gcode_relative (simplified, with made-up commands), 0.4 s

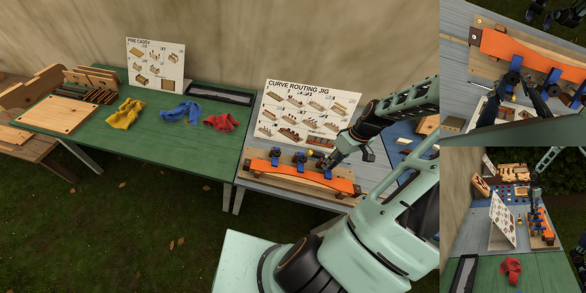R 483 -188 912, 0 0 -100, -54 84 0, 34. Base. Camera -9 156 1530, 58 16 -79, 27 -96 0

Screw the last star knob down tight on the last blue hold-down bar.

G91 G1 X0.0 Y0.0 Z0.0 A0.0 B0.0 C0.0 S45.6
